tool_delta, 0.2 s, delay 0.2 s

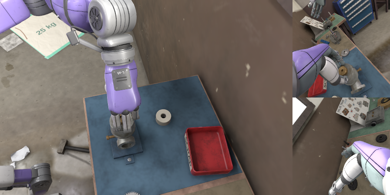R 17 341 -70, 74 29 61, 50 36 -79, 96, tips 15 -12 123, 21 106 124, 4 106 125, -13 107 122. L -56 482 262, 0 100 0, -20 -1 98, 33, tips 15 -23 125, 24 -70 125, 7 -70 125, -10 -40 66. Camera 611, 0 84 55, 100 -1 0

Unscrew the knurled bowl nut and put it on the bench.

R500500500 L500500501500499600489t500494500i500504500m500506500r500500500
